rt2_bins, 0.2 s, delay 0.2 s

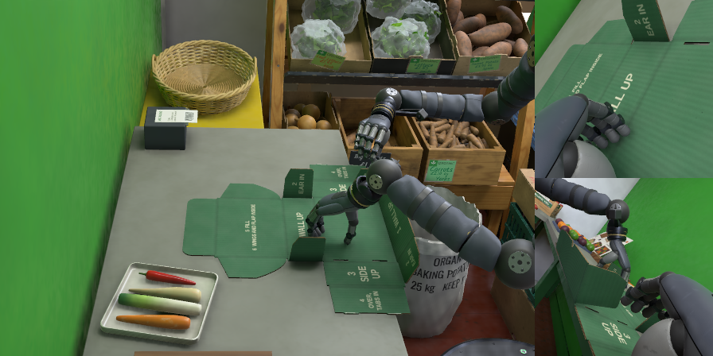R 458 -267 48, 28 59 -75, 32 68 66, 78, tips 15 1 124, 21 93 125, 4 93 125, -12 94 121, -27 94 108. L 602 21 18, -1 1 -100, -81 58 2, 52, tips 15 -13 124, 21 -80 125, 4 -81 125, -12 -81 122, -28 -83 109. Base. Camera 895 1300 954, -9 -85 -52, -100 7 5

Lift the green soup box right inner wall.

0 145 126 125 134 124 102 51 128 128 128 128 128 128 128 128 128 128 128 128 128 128 128 128 128 128 128 128 128 112 128 128 128 128 128 128 128 128 128 128 128 128 128 128 128 128 128 128
